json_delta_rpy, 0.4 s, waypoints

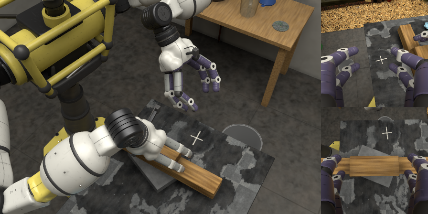R 661 -73 132, -8 45 -89, 98 18 0, 202, tips 29 -117 235, 29 117 234, -29 117 234, -29 -117 235. L 658 170 189, 64 -1 -77, -1 -100 0, 100, tips 29 63 234, 29 -63 235, -29 -63 235, -29 63 235. Camera 1154 -583 1250, -42 46 -78, 74 67 -1

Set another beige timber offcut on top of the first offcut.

{"right": {"position": {"x": 4.1, "y": -21.3, "z": 74.3}, "rotation": {"roll": 6.8, "pitch": 1.1, "yaw": 0.0}, "thumb": {"thumb_x": 0.0, "thumb_y": 0.1, "thumb_z": 0.0}, "index": {"index_x": 0.0, "index_y": 0.8, "index_z": 0.0}, "middle": {"middle_x": 0.0, "middle_y": 0.8, "middle_z": 0.0}, "ring": {"ring_x": 0.0, "ring_y": 0.9, "ring_z": 0.0}}, "left": {"position": {"x": -0.5, "y": 0.2, "z": 0.1}, "rotation": {"roll": -0.3, "pitch": 0.2, "yaw": 0.2}, "thumb": {"thumb_x": 0.0, "thumb_y": 0.1, "thumb_z": 0.0}, "middle": {"middle_x": 0.0, "middle_y": 0.1, "middle_z": 0.0}, "ring": {"ring_x": 0.0, "ring_y": 0.8, "ring_z": -0.1}}}
